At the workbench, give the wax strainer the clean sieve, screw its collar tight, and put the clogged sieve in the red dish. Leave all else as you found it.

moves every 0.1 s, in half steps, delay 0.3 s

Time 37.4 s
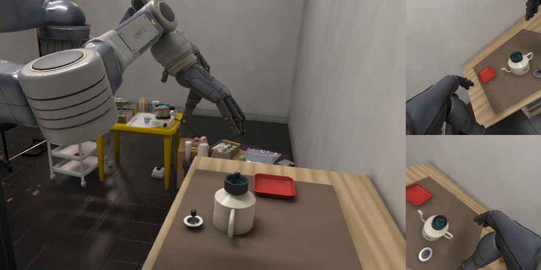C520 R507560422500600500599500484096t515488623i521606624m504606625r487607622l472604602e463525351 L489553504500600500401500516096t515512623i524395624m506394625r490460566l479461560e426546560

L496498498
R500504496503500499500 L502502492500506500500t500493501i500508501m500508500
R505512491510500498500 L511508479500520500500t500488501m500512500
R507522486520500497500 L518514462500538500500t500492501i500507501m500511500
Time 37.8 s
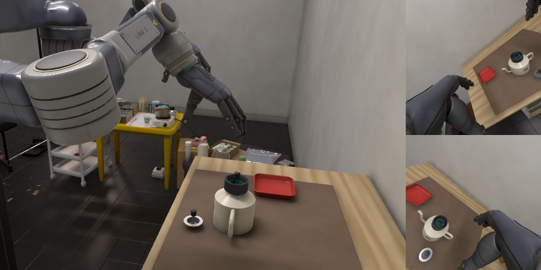C520 R507560422500600500599500484096t515488623i521606624m504606625r487607622l472604602e464525351 L490553504500600500401500516096t515512623i524395624m506394625r490460566l479461560e426546560

R513534480527498496500 L526518446500552500500t500494500i500505500m500505500
R515540476531498496500 L532524435500560500500t500495501i500503500
R517544477533500497500 L534526432501562498500t500484501i499508501m500506500r500500498l500500498e555520477
R516546479532500494500 L534528432501562498500t500497500i500501500m500502500r500500499l500500499
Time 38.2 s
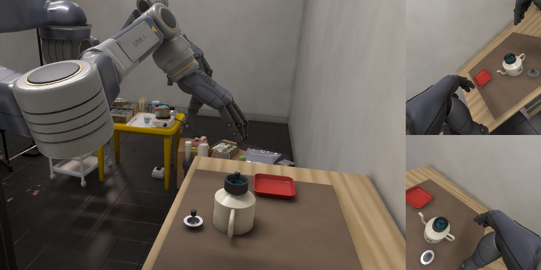C520 R508563421501600508599500484096t515488623i521606624m504606625r487607622l472604602e462530347 L492554500499600500405500531084t515502624i524403625m506404625r490460566l479461560e430549558

R514546482532498494500e449570460 L534528434498562499500t500490500i500505500m500506500r500500498l500500498
R516546483532498494500 L534530432498562499500t500508499i500498499m500498500r500500501l500500501
R517548484532500494500 L534530432500562500500
R516550486531500496500 L535530433501562498500
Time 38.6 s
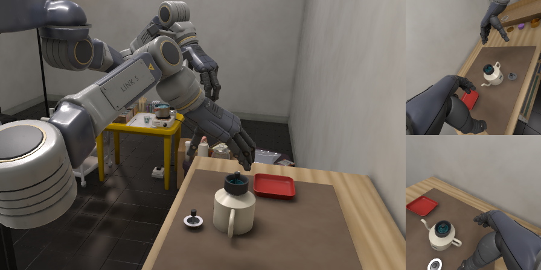C520 R512572418503596529599501485096t515488623i521606624m504606625r487607622l472604602e453546336 L499560487500600501425499566070t515493625i523408626m506408625r490460565l479461559e442553553

R515550490531500496500 L535532433499562497500e567496445
R513550493532500494500 L535532433498562499500
R513550498532498494500 L534532434498562499500
R512552502531498496500e460550511 L533534436501562498500
